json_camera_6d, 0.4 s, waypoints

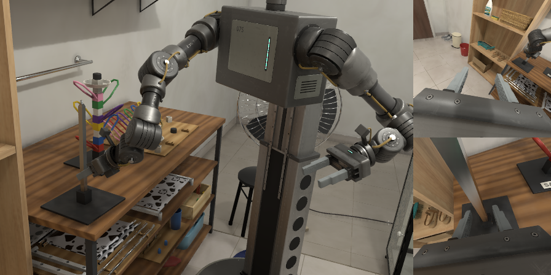R -379 112 1295, -78 39 49, 41 -29 87, 45. L 265 95 1004, -91 36 -20, -33 -35 87, 60. Base. Camera 703, 8 -93 -35
{"right": {"position": [-0.379, 0.112, 1.295], "rotation": [-0.481, -0.874, -0.064, 0.407, -0.287, 0.867], "gripper": 0.045}, "left": {"position": [0.265, 0.095, 1.004], "rotation": [-0.240, -0.865, -0.440, -0.333, -0.352, 0.875], "gripper": 0.060}, "base": [0.000, 0.000, 0.000]}

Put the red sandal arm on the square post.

{"right": {"position": [-0.300, 0.086, 1.428], "rotation": [-0.712, -0.691, 0.126, 0.382, -0.231, 0.895], "gripper": 0.045}, "left": {"position": [0.266, 0.095, 1.003], "rotation": [-0.240, -0.866, -0.440, -0.333, -0.352, 0.875], "gripper": 0.060}, "base": [0.000, 0.000, 0.001]}
